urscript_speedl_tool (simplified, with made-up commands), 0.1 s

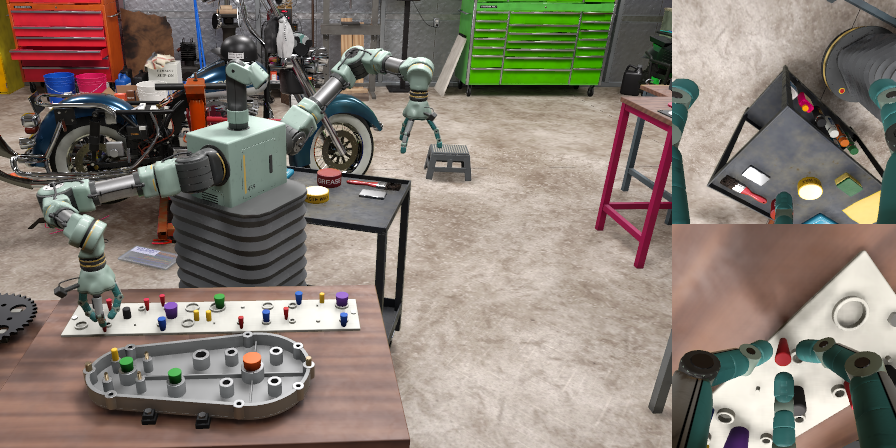R -579 870 1281, 0 100 0, -30 0 95, 24, tips 0 -20 146, 17 10 147, -18 10 146. L 275 610 1949, 0 100 0, -56 0 -83, 142, tips 0 82 147, 71 -41 147, -71 -41 147. Base. Camera 1909, 1 42 91, 100 -1 0

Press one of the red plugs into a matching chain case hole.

right: speedl(in_tool([0.000, 0.000, 0.000, 0.00, 0.00, 0.00]), a=5)
right: rq_move(227)
right: set_thumb([0.000, 0.012, 0.000])
right: set_index([-0.012, -0.008, 0.000])
right: set_middle([0.000, 0.000, 0.000])
left: speedl(in_tool([0.000, 0.000, 0.000, 0.00, 0.00, 0.00]), a=5)
left: rq_move(0)
left: set_thumb([0.000, 0.000, 0.000])
left: set_index([0.000, 0.000, 0.000])
left: set_middle([0.000, 0.000, 0.000])
set_base([0.000, 0.000, 0.00])
